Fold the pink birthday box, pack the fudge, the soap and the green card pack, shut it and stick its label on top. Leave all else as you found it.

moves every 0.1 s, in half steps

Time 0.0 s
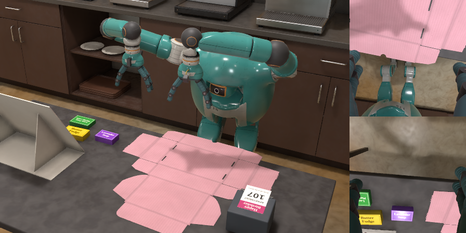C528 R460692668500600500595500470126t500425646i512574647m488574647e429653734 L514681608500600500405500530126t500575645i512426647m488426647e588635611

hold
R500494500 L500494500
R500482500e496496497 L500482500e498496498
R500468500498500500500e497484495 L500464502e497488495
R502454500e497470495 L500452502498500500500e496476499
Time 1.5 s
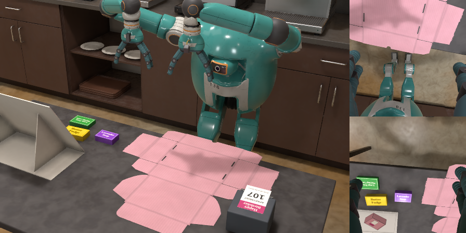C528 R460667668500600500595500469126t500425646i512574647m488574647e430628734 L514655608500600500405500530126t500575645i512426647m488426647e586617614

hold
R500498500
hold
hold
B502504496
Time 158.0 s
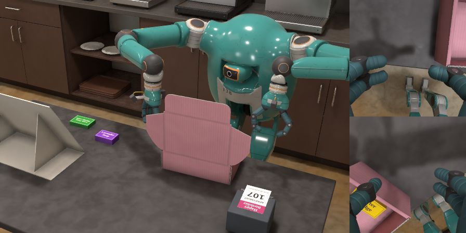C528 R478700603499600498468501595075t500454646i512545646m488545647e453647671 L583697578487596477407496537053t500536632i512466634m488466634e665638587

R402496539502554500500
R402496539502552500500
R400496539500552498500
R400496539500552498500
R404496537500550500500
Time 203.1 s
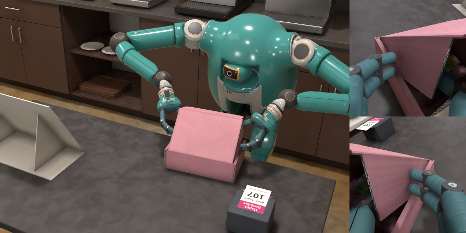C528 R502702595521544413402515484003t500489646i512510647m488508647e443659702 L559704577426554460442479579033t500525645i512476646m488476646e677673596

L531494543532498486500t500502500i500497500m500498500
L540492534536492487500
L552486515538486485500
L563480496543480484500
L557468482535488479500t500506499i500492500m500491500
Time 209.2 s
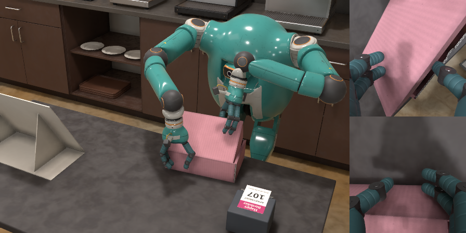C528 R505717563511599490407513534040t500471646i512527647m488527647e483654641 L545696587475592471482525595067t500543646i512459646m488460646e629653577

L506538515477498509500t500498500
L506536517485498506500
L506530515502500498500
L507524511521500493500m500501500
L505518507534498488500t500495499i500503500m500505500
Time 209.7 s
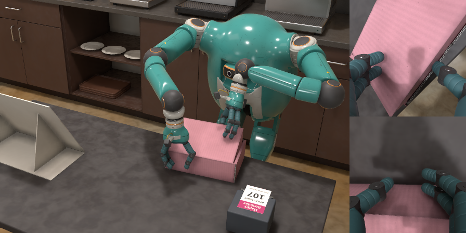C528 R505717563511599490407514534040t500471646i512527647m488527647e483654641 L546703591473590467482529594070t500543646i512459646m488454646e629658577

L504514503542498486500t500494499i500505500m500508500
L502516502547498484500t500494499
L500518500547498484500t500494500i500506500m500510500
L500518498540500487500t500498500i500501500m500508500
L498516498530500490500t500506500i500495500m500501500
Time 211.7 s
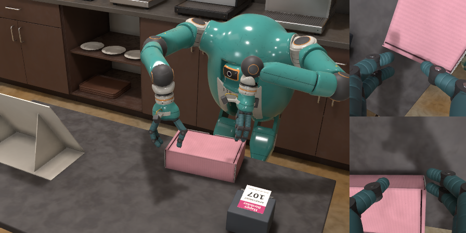C528 R497695562511599490407514534053t500465646i512534647m488534647e483643642 L556693567488598484500517599035t500526645i512474646m488474646e635651577

L524498400466522501500t500495499i500505499m500505499
L524498400466522499500t500502501i500500501m500500501
L523498402466522499500m500499500
L525500405466522501500
L525500405466520501500t500501500i500499500m500499500
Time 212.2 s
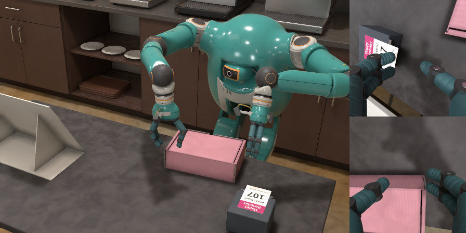C528 R497695562511599490407514534053t500465646i512534647m488534647e483643642 L563692540482588457520546586035t500527646i512475647m488475646e645650579

L525500408466520501500e535498509
L521502418470518500500
L517500438476514501500
L512500457484510500500
L505500478
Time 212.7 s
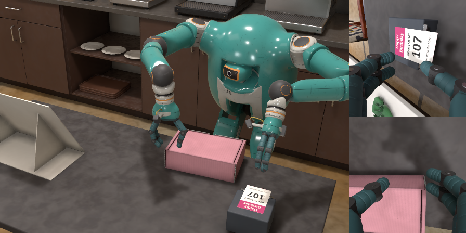C528 R497695562511599490407514534053t500465646i512534647m488534647e483643642 L567692522475577442531564571036t500527645i512474647m488474647e652650581

L501500494
hold
hold
L500518502
L500538502498500502500
L500550502
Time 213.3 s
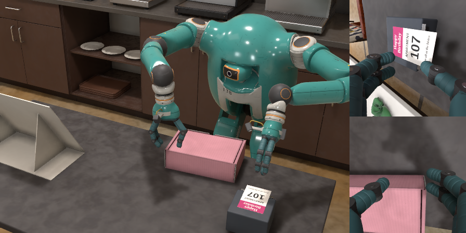C528 R497695562511599490407514534053t500465646i512534647m488534647e483643642 L567696522474577441530564570036t500527645i512474647m488474647e653652581

L500554502
L497556504
L498556502
L495544493
L492528485
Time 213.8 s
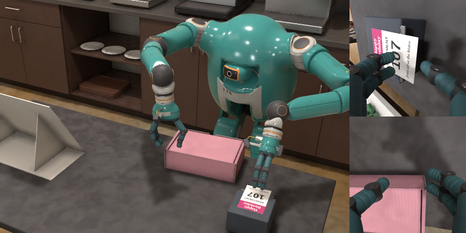C528 R497695562511599490407514534053t500465646i512534647m488534647e483643642 L566710522474576441530565570036t500527645i512474647m488474647e652659581

L489514476
L490502472t500496500i500505500m500504500
L491490479505500497500t500495500m500505500
L496480487511500495500t500495500i500505500m500505500
L495476491519500493500t500495500i500505500m500505500
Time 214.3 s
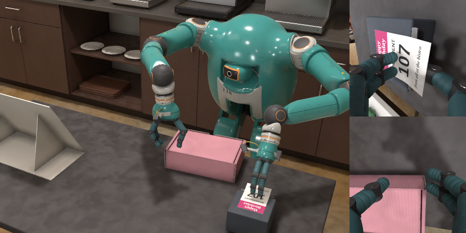C528 R497695562511599490407514534053t500465646i512534647m488534647e483643642 L564710516476579444531561573027t500523645i512479647m488478647e647659579

L495478491526500487500t500495500i500505500m500505500
L493480489521500491500t500499500i500505500m500505500
L494486487513500496500t500501500i500505500m500505500
L496492487i500505500m500505500
L495492489i500506500m500505500
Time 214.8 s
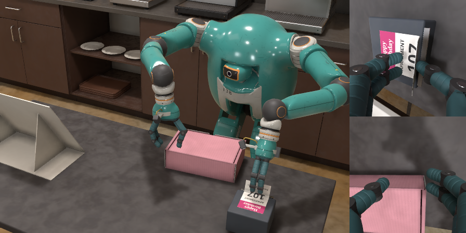C528 R497695562511599490407514534053t500465646i512534647m488534647e483643642 L563706513481588457535547581018t500521646i512486647m488486647e638655578

Li500506500m500505500
Li500506500m500505500
Li500506500m500505500
Li500505500m500505500
Lt500498499i500502499m500501499
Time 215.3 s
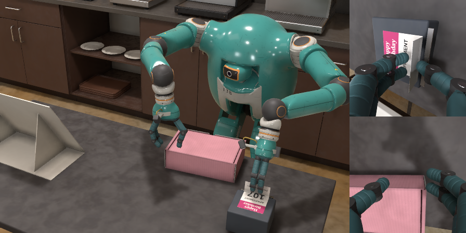C528 R497695562511599490407514534053t500465646i512534647m488534647e483643642 L562705513481588456535548581011t500521646i512494647m488493647e637655578

Lt500492498i500504498m500504498
Lt500495500i500501500m500503500
L500498498t500497501m500502501
L497488494t500497501
L496476487t500496500
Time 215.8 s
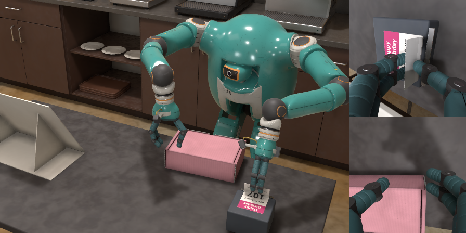C528 R497695562511599490407514534053t500465646i512534647m488534647e483643642 L562704512481588457535547581004t500516646i512495647m488495647e637654577

L494466483t500499499i500502499
L491460481t500493497i500507497m500507497
L491454481i500505498m500505498
L491446481m500504498
L493438481t500495499i500503499
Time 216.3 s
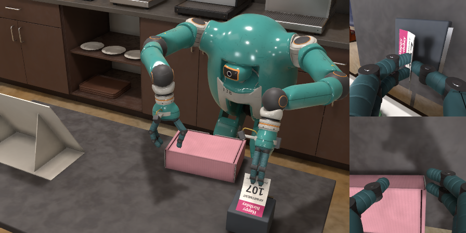C528 R497695562511599490407514534053t500465646i512534647m488534647e483643642 L560692507481588456535547581000t500513644i512498646m488498646e631649577

L493434481t500495498i500504498m500504498
L492440483t500494498i500505498
L494452487t500493497i500506497m500505498
L497472492t500492497i500507497m500506497
L498490498t500491496m500507497
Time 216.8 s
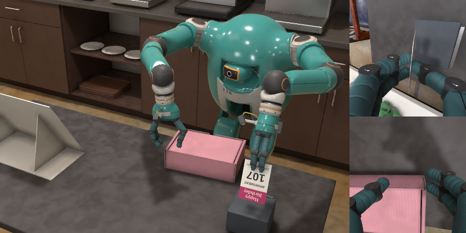C528 R497695562511599490407514534053t500465646i512534647m488534647e483643642 L558679503481588456535547581000t500512644i512499646m488498646e625642577

Li500507497
Lt500490495i500508496m500508496
R500500502t500504500i500495500m500495500 Lt500489495i500509496m500509496
R496500512500500498500t500510500 L497502510498500500500
R493502525501500496500t500505500i500495500m500495500 L493504521496500501500t500488494i500510495
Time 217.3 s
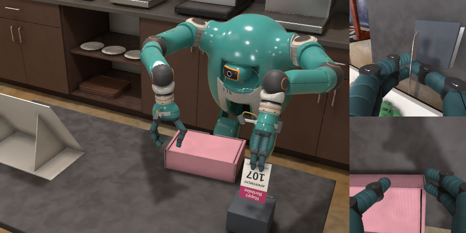C528 R496695563511599490407514534046t500469646i512531647m488531647e481643643 L558679504481588456535548581000t500511644i512499646m488498646e625642577

R486504546501498492500t500505500i500495500m500495500 L489504535494498503500
R481504562502498488500t500504500i500494500m500494500 L487506549492498503500
R479504568502500488500t500503499i500498499m500498499 L484506560492500503500
R481502566502500488500t500507498i500495499m500495499 L483508562492500503500
R485502550501498490500t500503500i500498500m500498500 L481508562491498505500
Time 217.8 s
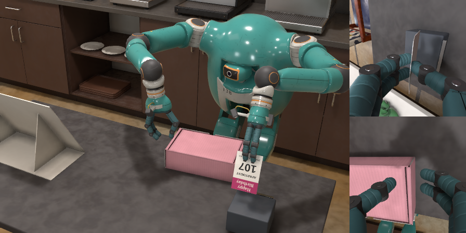C528 R492696579520598491408522533032t500476645i512525646m488525646e464645656 L554680517479583449533555577000t500511644i512499646m488498646e634644577

R489502535t500505499i500495499m500495499 L481510564491498505500
R496502518t500497501i500500501m500500501 L481510564492498503500
R499500504502500498500 L481508562490498503500
L481508562489500505500
Ri500501500m500501500 L481508562491500505500
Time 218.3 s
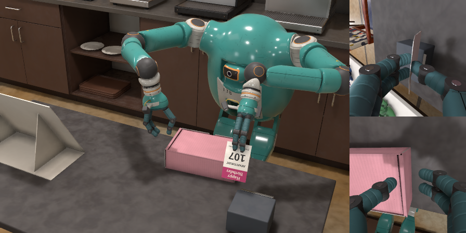C528 R491696583523597492409524533031t500475645i512524647m488524647e461645660 L549682534476577441529564571000t500511644i512499646m488498646e637646578

L481510564492498503500
L479510564492498503500
L479508562489500505500
L481508562489500505500
L481510564492498503500
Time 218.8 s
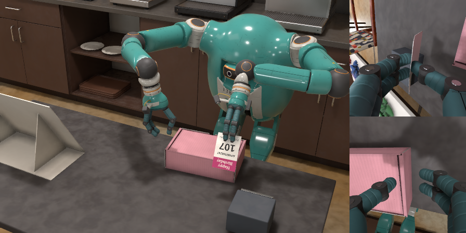C528 R491696583523597492409524533032t500475645i512524647m488524647e461645660 L544684550474571434526571566000t500511644i512499646m488498646e633648577

L481508564492498503500
L479506562490498503500
L481508562489498505500
L481510562489500505500e453492504
L479508564492500503500e447470505
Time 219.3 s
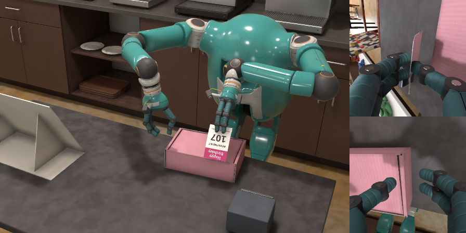C528 R491696583523597492409524533032t500475645i512524647m488524647e461645660 L539686567473563427522577559000t500511644i512499646m488498646e621650577

L479508564492498503500e438460510
L481510562489498505500e436462513
L482506558489498505500e435468515
L485508552494498503500e437476520
L488506541496500501500e453480516
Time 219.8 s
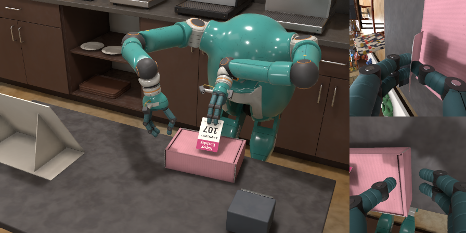C528 R491696583523597492409524533032t500475645i512524647m488524647e461645660 L534688585472554421518584551000t500511644i512499646m488498646e604641581

L492502527496500501500e466486514
L496502514e481494507
hold
hold
L497510495
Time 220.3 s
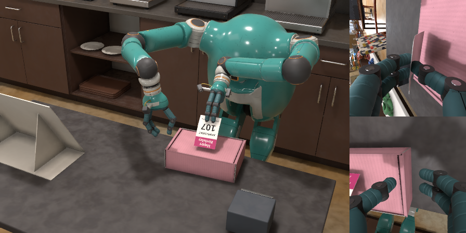C528 R491696583523597492409524533032t500475645i512524647m488524647e461645660 L532688588471553420518585550000t500511644i512499646m488498646e600639583

L495520491502500500500e500498500
L493526489502500502500e497486504
R504500499 L493526491502500502500e495484503
R529504492501500506500 L496526499e492490503
R557510484504500513500 L501528506504500501500e492496503
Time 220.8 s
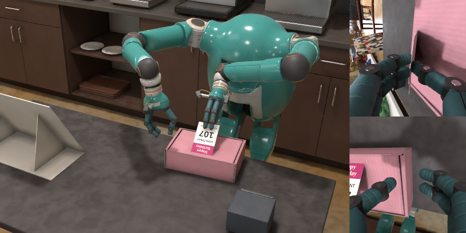C528 R493697583521597493408523533032t500475645i512524647m488524647e462646659 L531695587471553421517585551000t500511644i512499646m488498646e598637584

R578504474504500517500 L503522508504500501500e491494505
R587508471505500519500 L506522513e487496506
R591512472505500519500 L506524515502500498500e487498504
R589510472505500519500 L504524513504500499500e487498506
R578514474504500515500 L504522513504500499500e489496505
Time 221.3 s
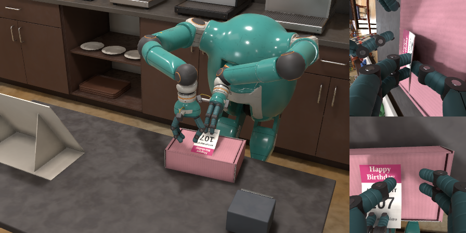C528 R516699575505600498406505534032t500475645i512524647m488524647e480643643 L532701590471556422517583553000t500511644i512499646m488498646e595636585

R565524479503500510500 L504522513506500497500e489496507
R546532486 L503520508509500495500e495492503
R530532490500500502500 L501516504510500497500e502490500
R515530496 L499510504e500494502
R506518497
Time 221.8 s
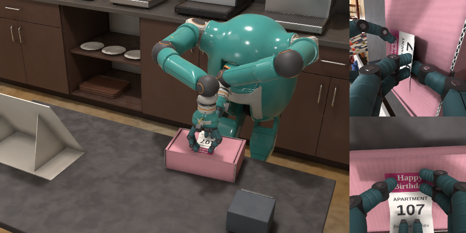C528 R527706572500600500406500534031t500476645i512524647m488524647e491646637 L533706592472561426519579558000t500511644i512499646m488498646e594634586

R500514500 L500500502
Ri500499500
Rt500498501m500499500 L500500500502500498500
hold
Rt500497501 L500498500
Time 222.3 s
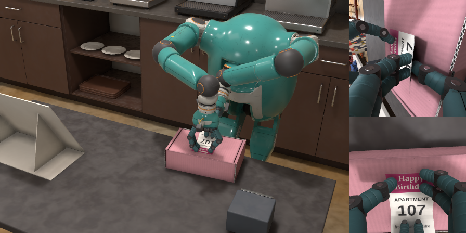C528 R527706572500600499406500534031t500476645i512524646m488524647e492646637 L533706592473562427519578559000t500511644i512499646m488498646e594634586

Lt500491496i500508496m500507497
Lt500497499i500503499m500502499
Rt500497502i500499500 Lt500501500i500499500m500499500
Lt500502500i500498500m500498500
Rt500496502m500499500 Lt500503500i500496500m500497500
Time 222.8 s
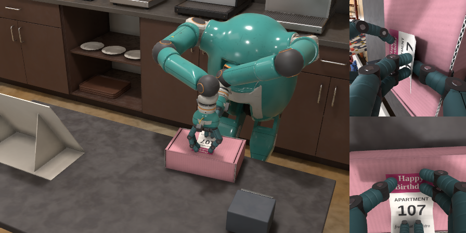C528 R527706572500600499406500534031t500477645i512524646m488524647e491646637 L533706592473562427519578559000t500513645i512498646m488497646e594634586

Lt500504500i500495500m500495500
Ri500499500 Lt500510500i500485500m500486500
Rt500495502m500499500 Lt500511500m500487500
Lt500511500i500490501
Rt500494502 Lt500511501i500495501m500495501
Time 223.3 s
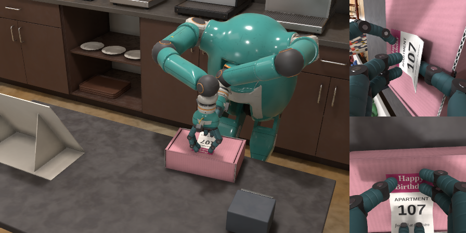C528 R527706572500600499406501534030t500477645i512524646m488523646e491646637 L533706592473562426519579559020t500521644i512484646m488484646e594634586

Ri500498501 Lt500511501
Rm500501500
Lt500511502
R500516500t500494501i500499500
L501506506t500507503i500497500m500497500
Rt500494501 L504506513
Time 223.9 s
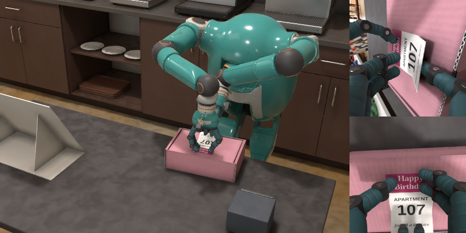C528 R527706572500600499406500534031t500476645i512523647m488524647e491646637 L533705592473561426519579559025t500523644i512481647m488481647e594634586

L507504521t500507503
Rt500494502i500500501 L512504532
Rt500494502 L516502545t500510502i500497500m500497500
Ri500501500 L517498553t500511502e472490516
Ri500502500 L518494557t500512501i500497500m500497500e464472525
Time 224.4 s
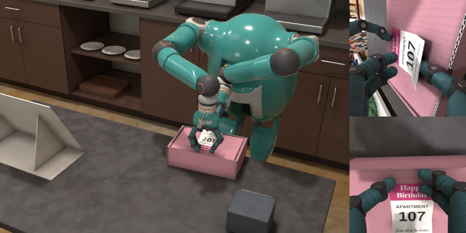C528 R528706572501600499406501534033t500474645i512522646m488524646e491646637 L536705599473561426519579558030t500524646i512477647m488477647e590633588

L524490548506500499500t500515500i500495500m500495500e477458523
Rt500496502 L531486526512498498500e505452511
Rt500497502i500502501 L543478498527492496500t500505499e561454480
R496514499t500498502 L554470473539488493500t500495499
R498504500 L560466460544488492500t500492499e650474454
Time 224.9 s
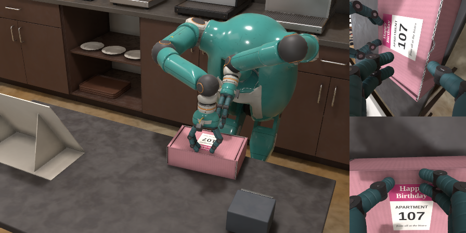C528 R527706572501600499406501534034t500473646i512524647m488524646e491646637 L546699604478575437518566573046t500536646i512473647m488473647e600622587

R499494506i500501500 L562468458545488494500
R510488534t500499500 L564468456541486495500t500496500
R522486562t500501499i500499499 L569468453537484497500
R517498551t500503498 L575474450533482496500
R507514523 L578478448527482498500
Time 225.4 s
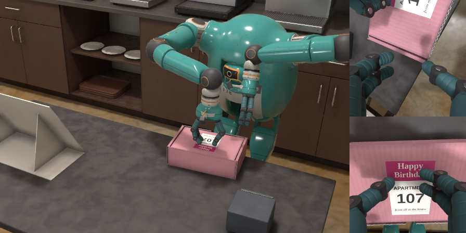C528 R530704581500600499406500534034t500473646i512524646m488524646e485644640 L565691592488593467508534594040t500529646i512472647m488472647e640620583

R501522506 L569484453523484497500
R500522502t500501500 L551490465516488498500e566502519
R500514500 L527494481508492499500e531496512
R498512500
R498502500
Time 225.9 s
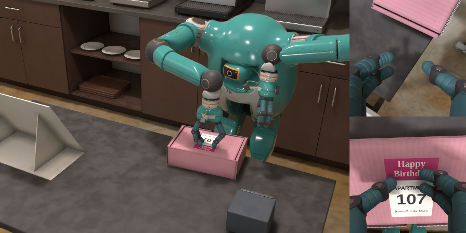C528 R531706581500600499406501534032t500476645i512524646m488524646e485645640 L576689585491597478499522598040t500529646i512472647m488472647e655620587

R499492506i500500501
R510484534 L500500498
R520484559
R518498549
R509512523e494500503
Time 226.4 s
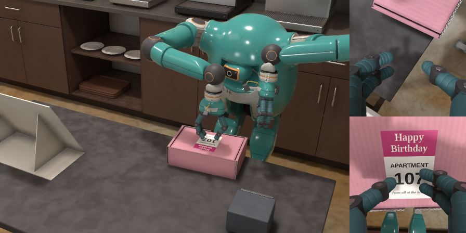C528 R534704591500600499406500534032t500475646i512524647m488524646e481644643 L576689585491597478499522597040t500529646i512472647m488472647e655620587

R503522506e498502502
R500522500
hold
R500512500
Ri500499500
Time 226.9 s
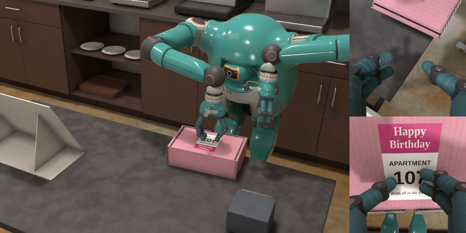C528 R534706591500600499406500534032t500476645i512525647m488524646e481644643 L576689584491597478499522597040t500529646i512472647m488472647e655620587

hold
hold
R500498498t500499500
R502488502
R507488519
R514496534500502500500
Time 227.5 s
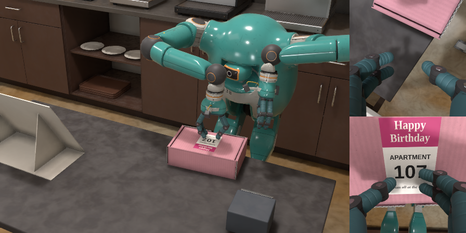C528 R535705593500600500406500534032t500475645i512523647m488524646e480643643 L576689584491597478499522597040t500529646i512472647m488472647e655620587

R510512528
R504520513
R501516504
hold
R500508500
hold
Rt500500501
hold
R500506500i500501500
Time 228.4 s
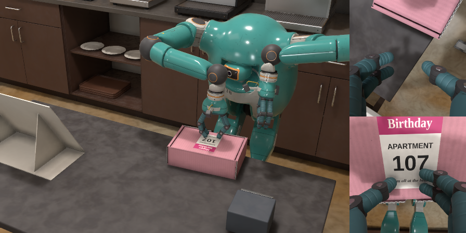C528 R537707597500600499406500535032t500476645i512524647m488524646e479644644 L576689584491597478499522597040t500529646i512472647m488472647e655620587

R500496500
R498482500t500495501i500504500m500504500
R490462501498500500500t500495500
R479450507496500497500
R453454518492500497500t500499499
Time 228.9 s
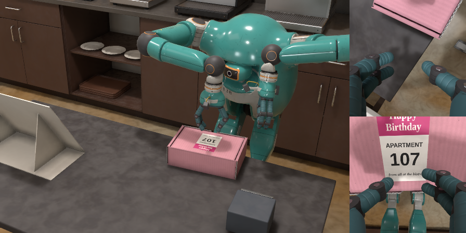C528 R533698598501600497406502535040t500471646i512528647m488528646e477640646 L576689584491597478499522597040t500529646i512472647m488472647e655620587

R430464527490500497500
R417470531487500494500
R411472534485500494500
R409470534485500494500
R415472533487502494500
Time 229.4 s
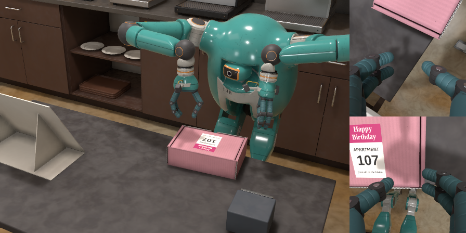C528 R510690606505598483407511534040t500471645i512528647m488528646e457637667 L576689584491597478499522597040t500529646i512472647m488472647e655620587

R430480527490502497500
R451486520492500497500
R477492509
R494498503 L500500500
hold
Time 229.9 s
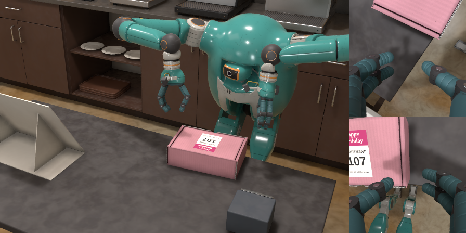C528 R501687610507597478407514534040t500471645i512528647m488528646e450636680 L576689584491597478499522597040t500529646i512472647m488472647e655620587

hold
hold
hold
hold
hold
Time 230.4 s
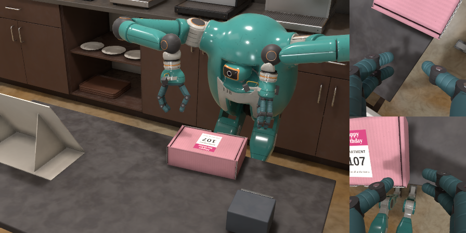C528 R501687610507597479407514534040t500471645i512528647m488528646e450636680 L576689584491597478499522597040t500529646i512472647m488472647e655620587

done
